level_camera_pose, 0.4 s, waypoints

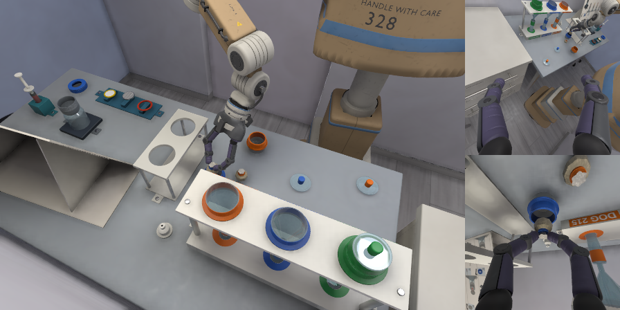R -61 599 418, -41 83 -38, 68 0 -74, 13, tips 0 -14 146, 0 15 146. L 711 330 412, -76 61 -20, -50 -36 79, 126, tips 0 75 146, 0 -74 147. Base. Camera 688, -1 80 59, 100 2 0
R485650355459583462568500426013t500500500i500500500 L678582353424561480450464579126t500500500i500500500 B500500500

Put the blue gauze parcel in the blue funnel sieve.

R484655355459583463568500426000t500504498i500494498
